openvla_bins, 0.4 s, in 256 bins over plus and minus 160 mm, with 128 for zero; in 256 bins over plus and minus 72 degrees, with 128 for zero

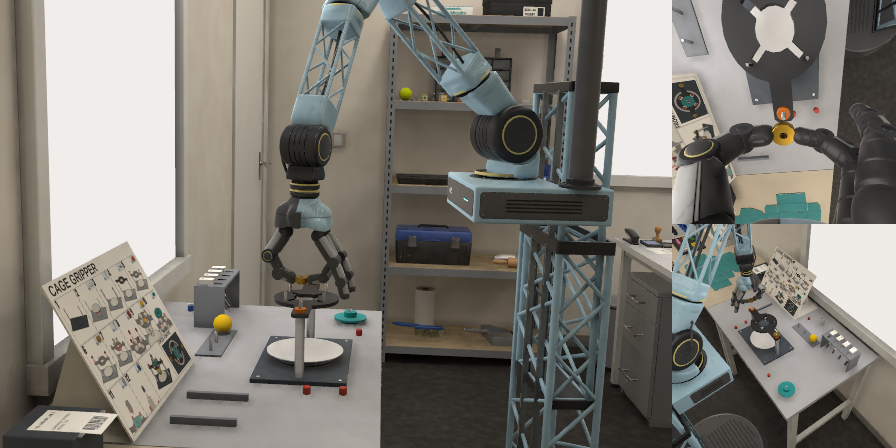R -70 119 1582, -4 99 16, 98 7 -21, 22, tips 0 -25 157, 30 95 176, 0 21 159, -30 95 176. Base. Camera 574, 3 -99 -15

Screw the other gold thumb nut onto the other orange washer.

128 134 128 128 128 128 13 128 128 128 128 128 128 128 128 128 128 128 128 128 128 128
